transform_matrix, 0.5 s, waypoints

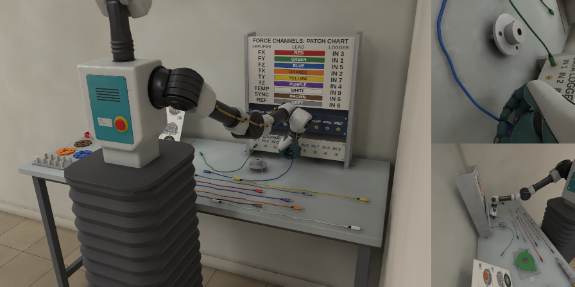R 628 -353 35, 40 -29 -87, 5 95 -29, 0, tips 17 36 106, 19 53 108, 7 44 65, -10 42 57, -21 41 52. Base. Camera -928 -732 736, 84 41 -36, 42 -91 -5
matrix: -0.915 0.050 0.401 0.628 -0.074 0.955 -0.288 -0.353 -0.397 -0.293 -0.870 0.035; gripper: 0.000; thumb: 0.017 0.036 0.106; index: 0.019 0.053 0.108; middle: 0.007 0.044 0.065; ring: -0.010 0.042 0.057; little: -0.021 0.041 0.052
base: 0.000 0.000 0.000

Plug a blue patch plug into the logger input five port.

matrix: -0.906 0.048 0.420 0.634 -0.082 0.955 -0.286 -0.355 -0.415 -0.294 -0.861 0.039; gripper: 0.001; thumb: 0.018 0.041 0.104; index: 0.020 0.048 0.105; ring: -0.011 0.043 0.057; little: -0.021 0.042 0.052
